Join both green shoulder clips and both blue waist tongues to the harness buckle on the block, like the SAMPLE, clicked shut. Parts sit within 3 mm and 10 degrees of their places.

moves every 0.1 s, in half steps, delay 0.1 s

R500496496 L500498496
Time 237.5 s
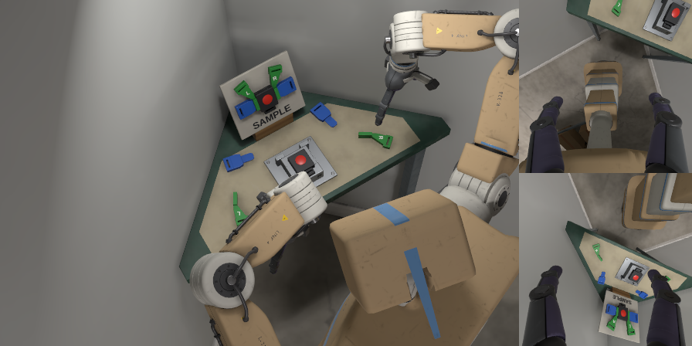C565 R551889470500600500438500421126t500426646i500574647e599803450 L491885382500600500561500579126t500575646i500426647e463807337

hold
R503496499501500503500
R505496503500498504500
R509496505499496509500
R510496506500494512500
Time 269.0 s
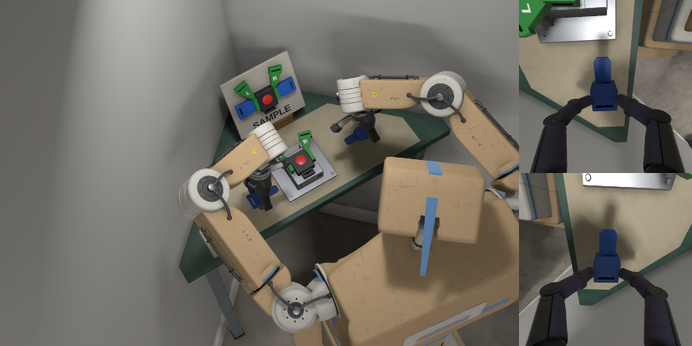C565 R539950482516598509450500586034t500476645i500526646e574864457 L467950435489599494550500413032t500523645i500474646e446860399

hold
hold
hold
hold
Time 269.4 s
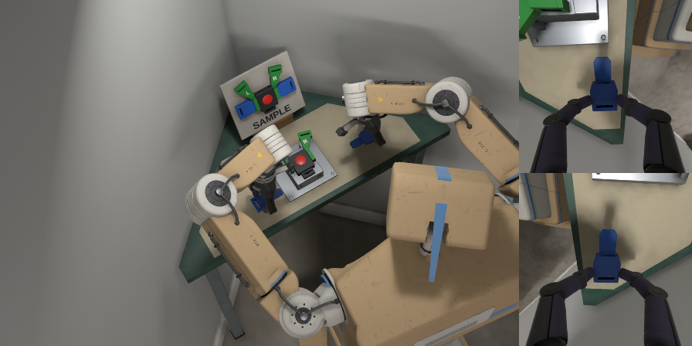C565 R540951481516598508449501586034t500476645i500526646e577865454 L468951434490599493550499414032t500523645i500474646e450861396

hold
hold
hold
R523498509
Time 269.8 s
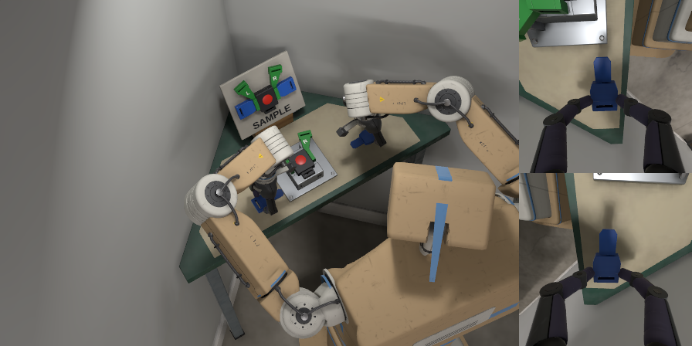C565 R540950480516598509450500586034t500476645i500526646e577865454 L469950434490599494550500414032t500523645i500474646e450861396

R548498521500504500500 L502498501
R574498537501510503500 L495504520e513504513
R591498547501516503500 L489512542e525510524
R591498547501516503500 L494518564503500499500e539518537
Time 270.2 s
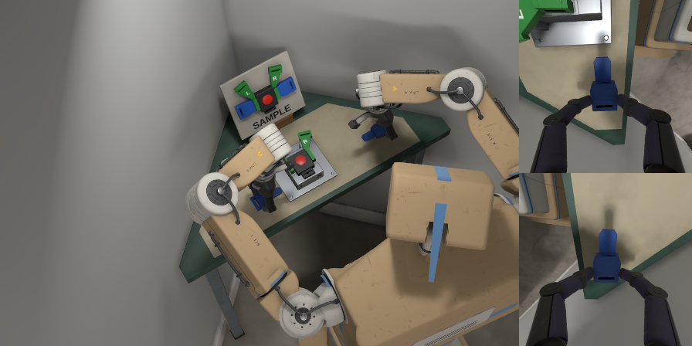C565 R550951486515598508454500589034t500476645i500526646e585864459 L467952437490599493550499414032t500523645i500474646e450861397

R577498539502514501500 L504520572
R555498526 L517514561
R529498510500504500500 L526506539503502499500
L523500521
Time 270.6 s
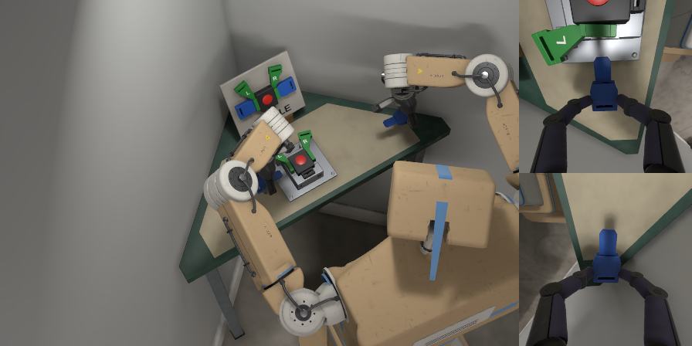C565 R564951494515599508461499592034t500476645i500526646e598863465 L468955450490599494550500414032t500523645i500474646e459865405

R499496495 L513498505
L505498499
hold
hold
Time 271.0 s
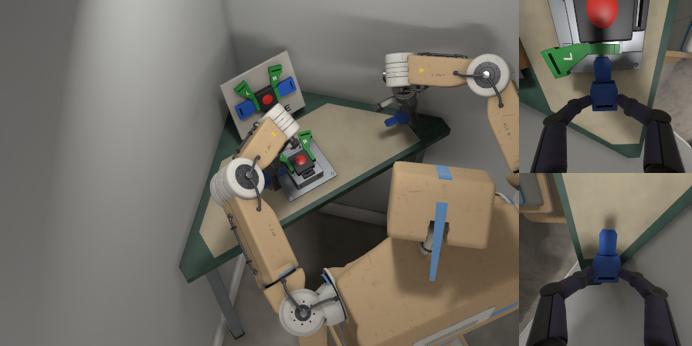C565 R564951494515599507461499592034t500476645i500526646e599863466 L471956452491599495550500413032t500523645i500474646e462866407

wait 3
R499498497 L499496495
hold
R500498496
hold
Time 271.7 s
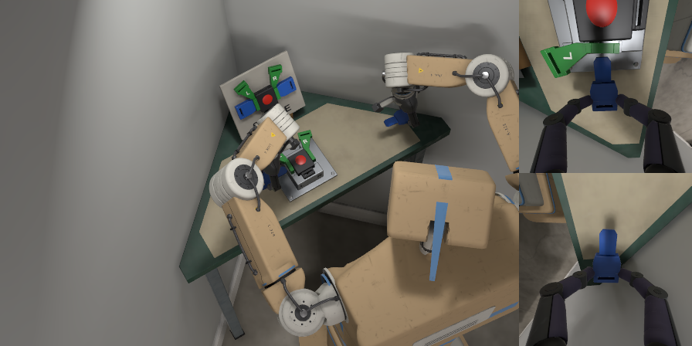C565 R564951494515599507461499592034t500476645i500526646e599863466 L471955452491599495550500413032t500523645i500474646e462866407

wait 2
L503498495500498500500
L506498494
L506496494502498501500
L505496496
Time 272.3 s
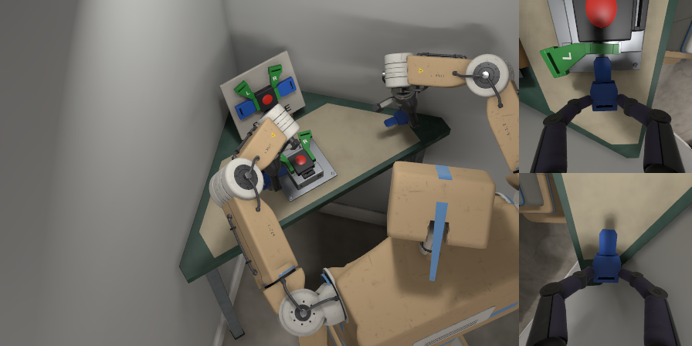C565 R564951494515599507461499592034t500476645i500526646e599863466 L471956452491599495550500414032t500523645i500474646e462866407

L505496499
L509498501
L512498503
L512498503t500462479i500556461
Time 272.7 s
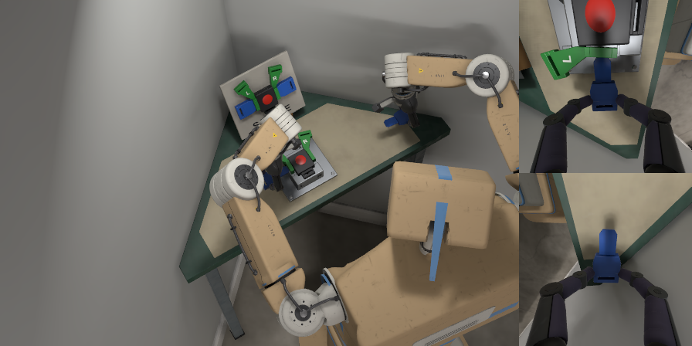C565 R564951494515599507461499592034t500476645i500526646e599863466 L472955452490599496551501414032t500523645i500474646e463866407

L512496503
L512496503
L512498503
L511498502
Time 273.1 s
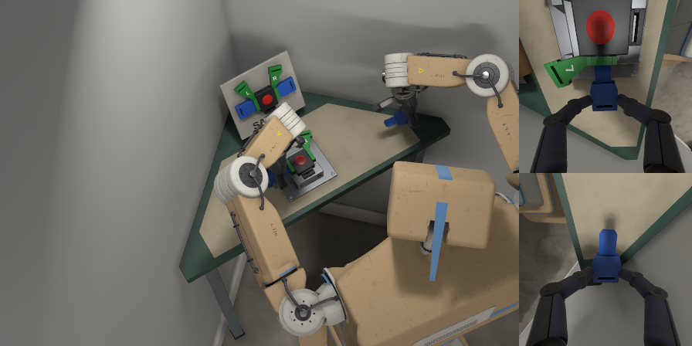C565 R564951494515599507461499592034t500476645i500526646e599863466 L475955453490599495551501414032t500523645i500474646e465866408

L511498504
L513498505
L518498506
L521496508
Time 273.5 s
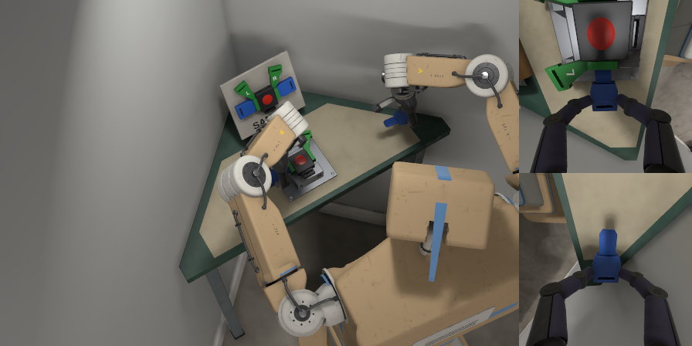C565 R563951494515599507461499592034t500476645i500526646e599863466 L476956454490599495551501414032t500523645i500474646e467866409

L519496507
L519498507
L521498508
L524498510
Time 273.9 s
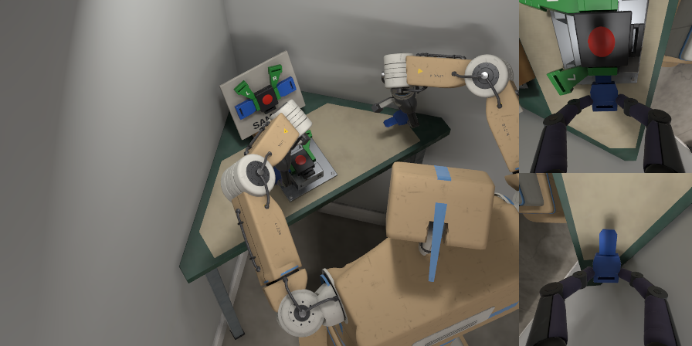C565 R563951494515599507461499592034t500476645i500526646e599863466 L477955455490599495551501414032t500523645i500474646e469867410

R504498500502500501500 L528496512t500461478i500555463
L531496514
L531496514
L523498509
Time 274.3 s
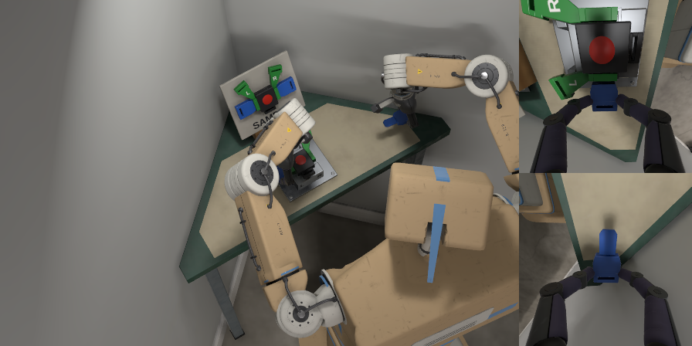C565 R563951494515599508461498592034t500476645i500526646e599863466 L479955456490599495551501414032t500523645i500474646e471867411

L514498504
L511498502
L505498499
L502498497
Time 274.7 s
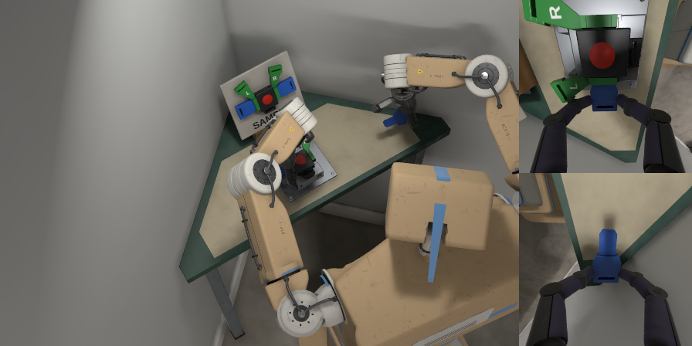C565 R563951494515599508461498592034t500476645i500526646e599863466 L480955456490599495551501414032t500523645i500474646e472868411

L499496495
L495496492
hold
hold
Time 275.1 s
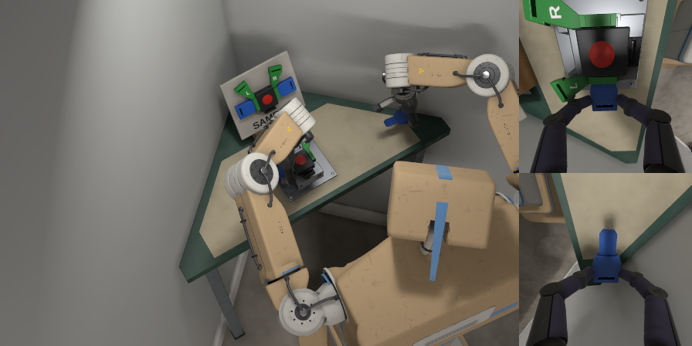C565 R564951494515599508461498592034t500476645i500526646e599863466 L480955456491599496551501414032t500523645i500474646e470867411

hold
L498498496t500479492i500533487
Lt500501500i500501500
L499498495t500502500i500498500
Lt500504500i500497500
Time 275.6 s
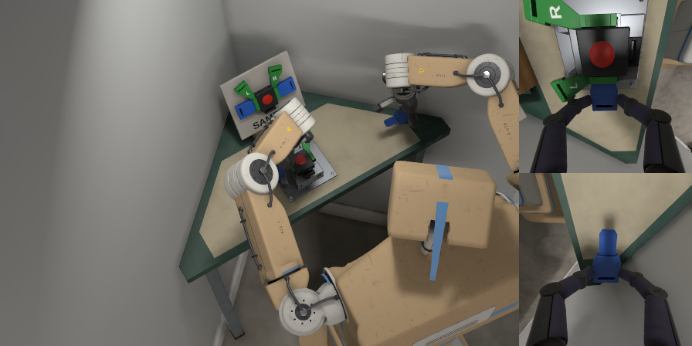C565 R564951494515599508461498592034t500476645i500526646e599863466 L480955456491599496551501414034t500524645i500473646e470867410

Lt500509500i500492500
L499496497t500511501i500492500
L497478493t500507501i500494500
L491458488i500498500e499472490
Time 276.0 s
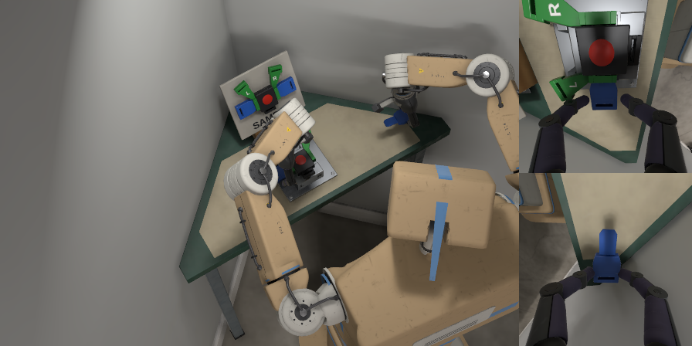C565 R564951494515599508461498592034t500476645i500526646e599863466 L479955456490599496551501414050t500533645i500466646e469867410

L479442473t500501500
L465436461
L459442455e462452461
L459458455e469458463
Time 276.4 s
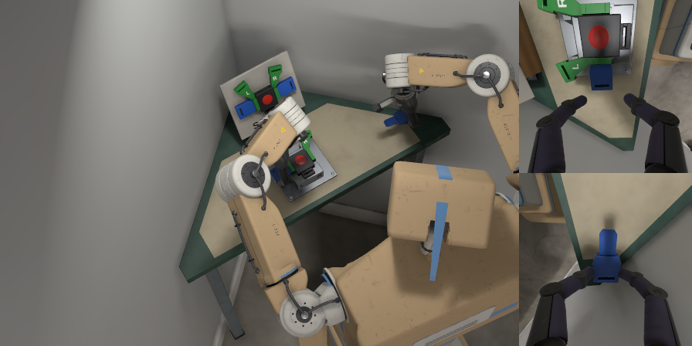C565 R564951494515599508461498592034t500476645i500526646e599863466 L475945452490599496551502414056t500536646i500464646e464859405

L465470461
L475480469
L486488480
L494494490
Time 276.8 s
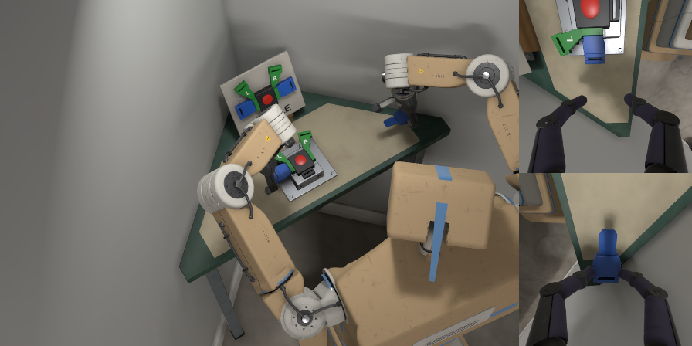C565 R564951494515599508461498592034t500476645i500526646e599863466 L468938444490599496551501414056t500536646i500464646e458852398

hold
L499496497
hold
hold
B500501501
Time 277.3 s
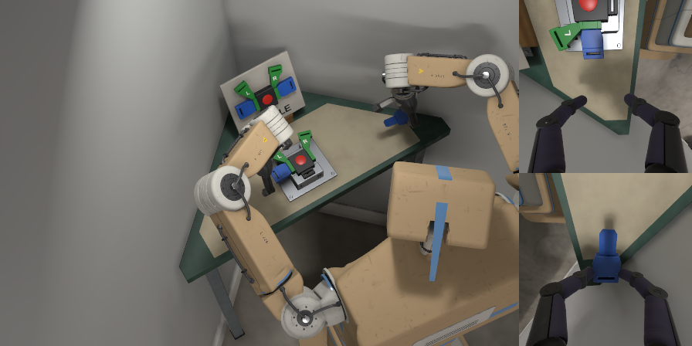C565 R564951494515599508461498592034t500476645i500526646e599863466 L467938443490599496551501414056t500536646i500464646e457852397

B500510510
B499525526
B498540541
B497547549
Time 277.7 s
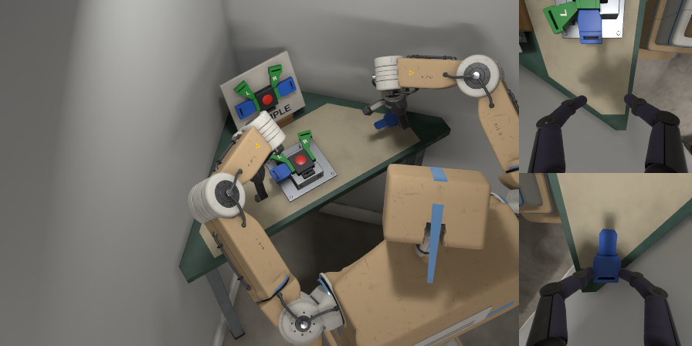C565 R553951492514599508457498590034t500476645i500526646e592863465 L459938436490599495555501416056t500536646i500464646e452852391

B497547549
B498537539
B499520521
hold
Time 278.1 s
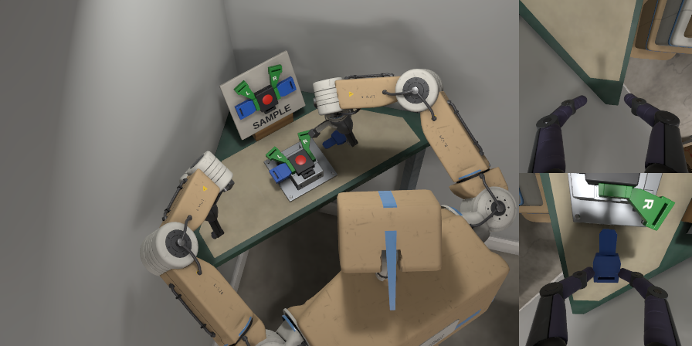C565 R520950480514598511446498584034t500476645i500526646e563863459 L433938413492600494565501424056t500536646i500464646e434852368

Rt500519494i500469487
L504498500
hold
hold
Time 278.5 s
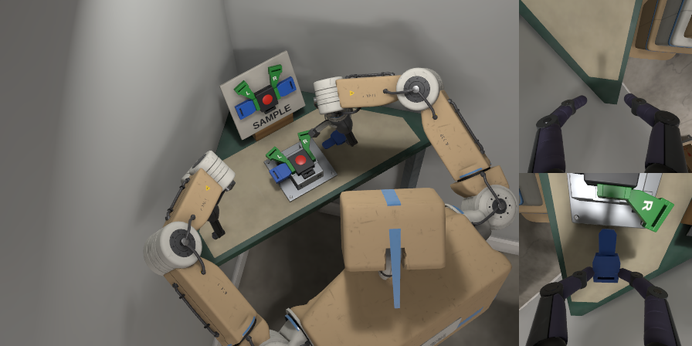C565 R521951481513599510446498584034t500475646i500526646e561863459 L435938414491599494565501424056t500536646i500464646e433852366

hold
hold
R496512495498502499500
R487524490497506498500
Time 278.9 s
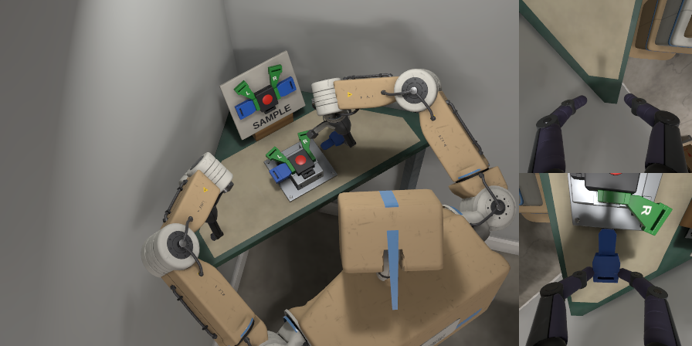C565 R521951481513599511446498584034t500475646i500526646e560863459 L434938414491599494565501424056t500536646i500464646e432852366

R480522483497506498500
R480512483498506499500
R487504487
R494500494
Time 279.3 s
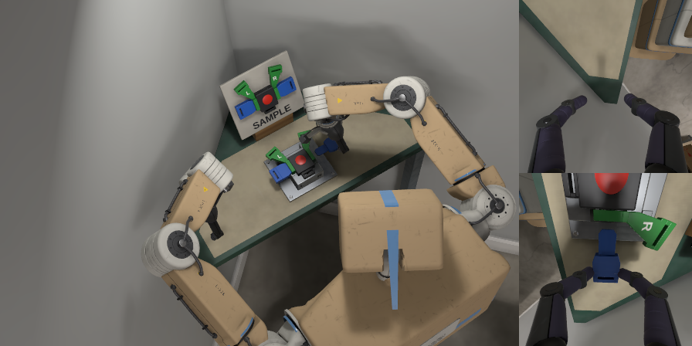C565 R516955478515599508450501586034t500475646i500526646e555867457 L434938414491599494565501424056t500536646i500464646e432852366

R499498497499500502500
hold
hold
R502496497498500499500
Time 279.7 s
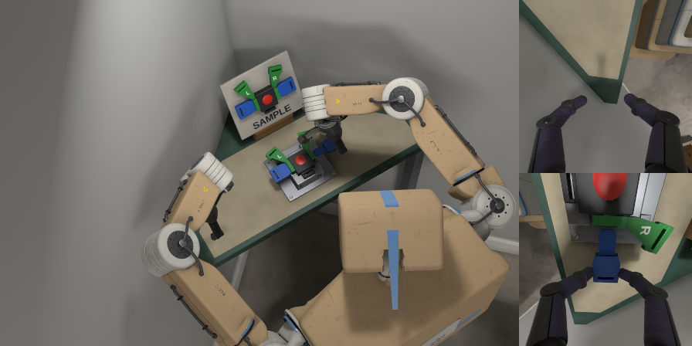C565 R516955478515599507450501586034t500475646i500526646e554867456 L434938414491599494565501424056t500536646i500464646e432852366

R497496493
R493496491498502499500
R493498491
R493498491
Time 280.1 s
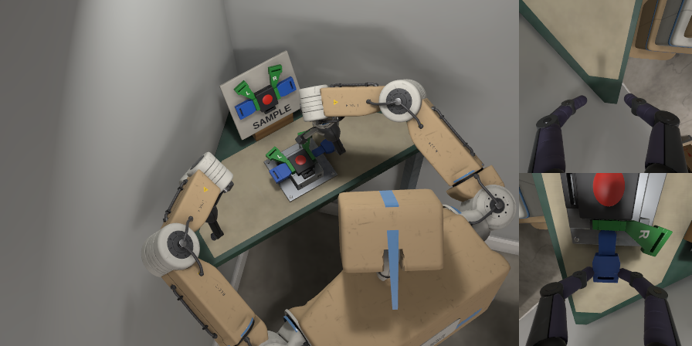C565 R514955477515599506451503587034t500475646i500526646e552868455 L434938414491599494565501424056t500536646i500464646e432852366

R492498490
R492498490
R492498490
R493498491
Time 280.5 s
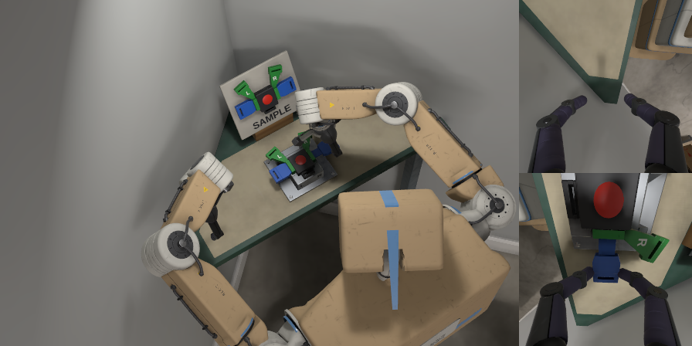C565 R512955476515599506451503587034t500475646i500526646e550868454 L434938414491599494565501424056t500536646i500464646e432852366

R491496492t500522492i500468486
R489496491t500526489i500462482
R487496487t500530486i500457477
R485498486t500534483i500453472
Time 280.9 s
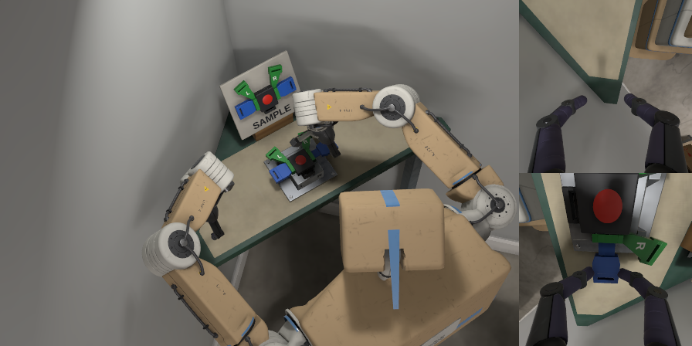C565 R511955475516599506451503587033t500475646i500525646e548869453 L435938414491599494565501424056t500536646i500464646e432852366

R487498487t500537481i500449467
R487498487t500540477i500445461
R483496485
R480496483
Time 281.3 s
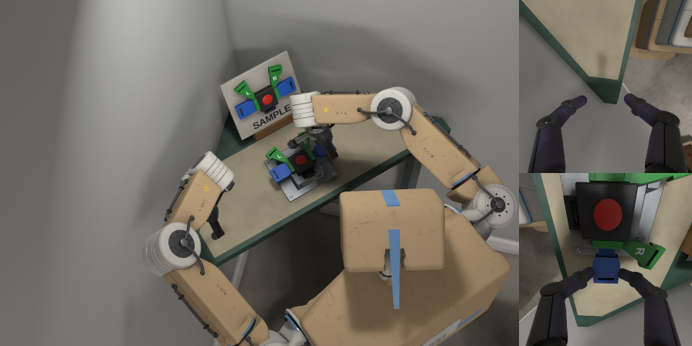C565 R510955474516598506451503587033t500476645i500525646e547869451 L435938414491599494565501424056t500536646i500464646e432852366

R475496483i500445463
R474496482499498502500
R476496481
R481498484
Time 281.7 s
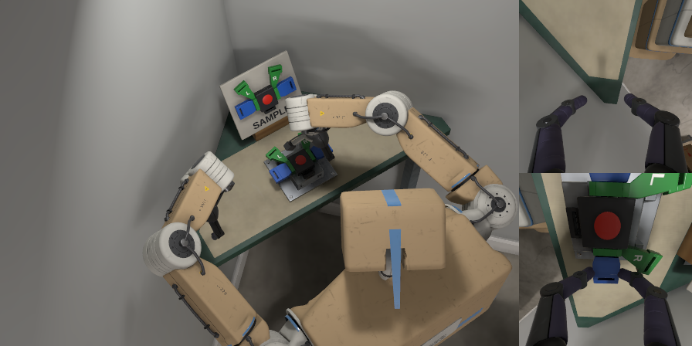C565 R507955473517598506451503587033t500476645i500525646e544870449 L435938414491599494565501424056t500536646i500464646e432852366

R490498489
R493496491
R499496495
R502498497
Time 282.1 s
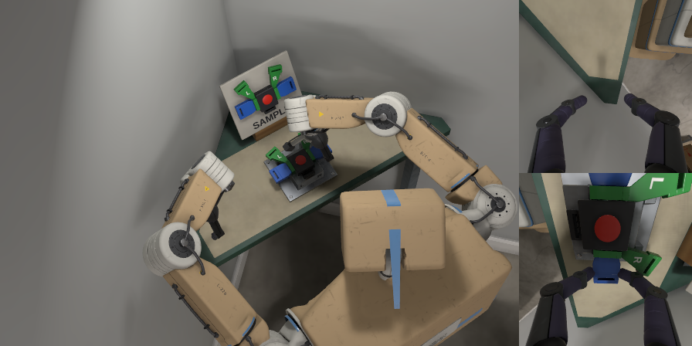C565 R507955473516598506450503587033t500476645i500525646e544870449 L435938414491599494565501424056t500536646i500464646e432852366

R505498499
R507496500
hold
Rt500536481i500449469
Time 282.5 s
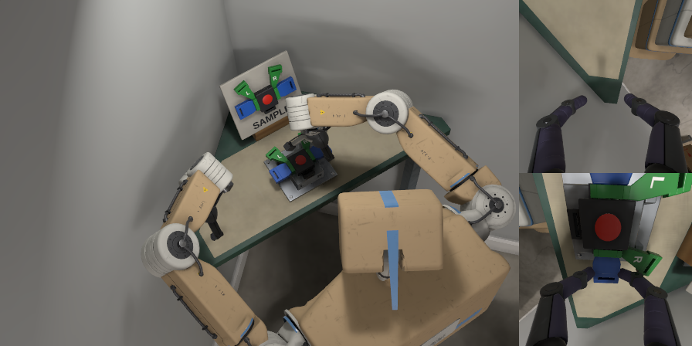C565 R507955473516599506450503587033t500476645i500525646e545870450 L434938414491599494565501424056t500536646i500464646e432852366

Rt500533483i500453473
Rt500537480i500449468
Rt500522492i500468487
R505498499t500502500i500496500
R504498498t500498500i500501500
Rt500496500i500503500
Rt500491500i500508500
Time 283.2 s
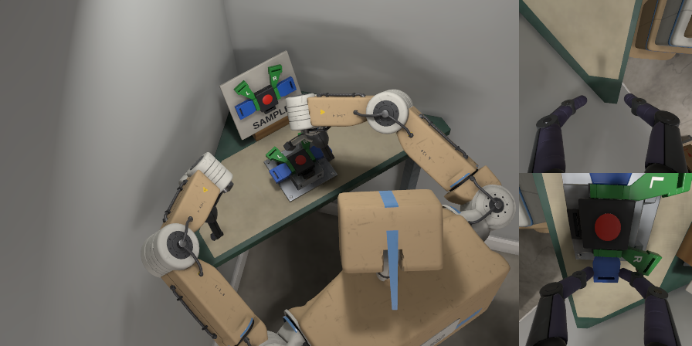C565 R507955473516599506450503587037t500474646i500527647e545870450 L434938414491599494565501424056t500536646i500464646e432852366

Rt500489500i500509500
R507486497t500493500i500506500
R511462497e504470493
R522442499e516452496
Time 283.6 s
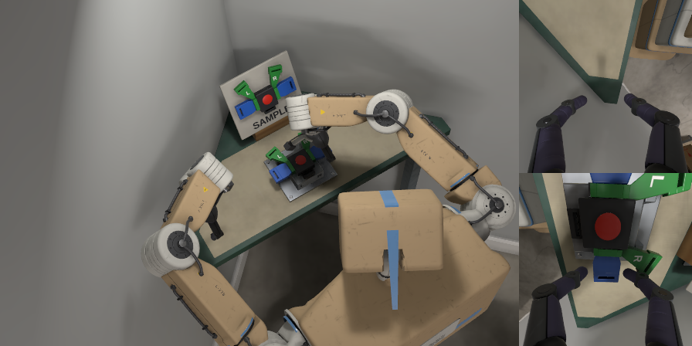C565 R508954473516599506450503587055t500464646i500535646e545869450 L434938414491599494565501424056t500536646i500464646e432852366

R538430499e537442504
R548434501e543444507
R548450501e541454506
R538468499
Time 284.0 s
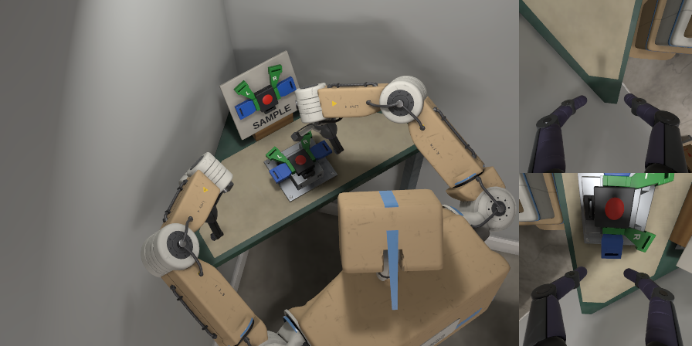C565 R514942473515599506450502587055t500464646i500536646e553857451 L434938414491599494565501424056t500536646i500464646e432852366

R523484497
R511492497
hold
hold
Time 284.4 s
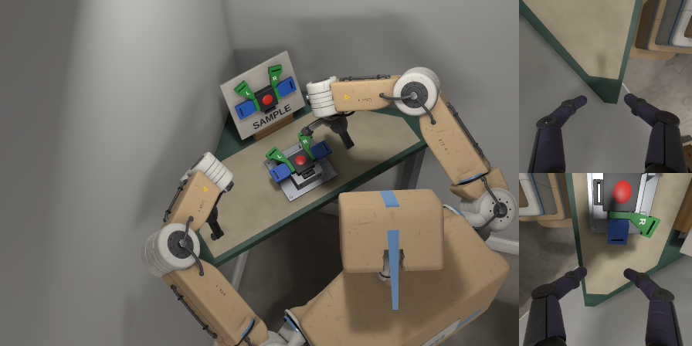C565 R519938474515599506450502587055t500464646i500536646e558853452 L434938414491599494565501424056t500536646i500464646e432852366

hold
hold
hold
hold
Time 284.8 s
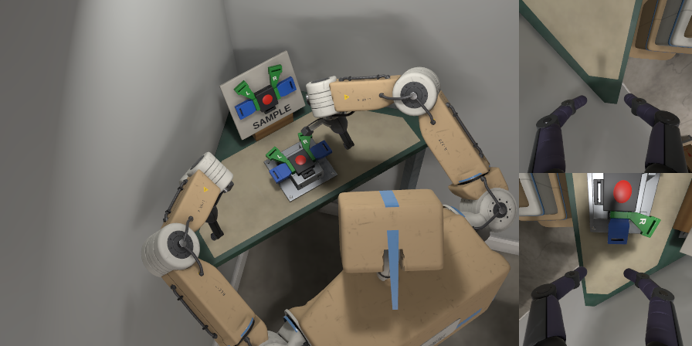C565 R519938473516599506450503587055t500464646i500536646e558853452 L434938414491599494565501424056t500536646i500464646e432852366

hold
hold
hold
hold
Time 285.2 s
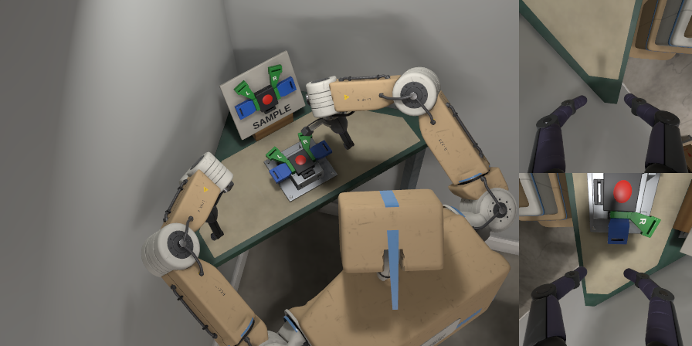C565 R519938473516599506450503587055t500464646i500536646e558853452 L434938414491599494565501424056t500536646i500464646e432852366

done
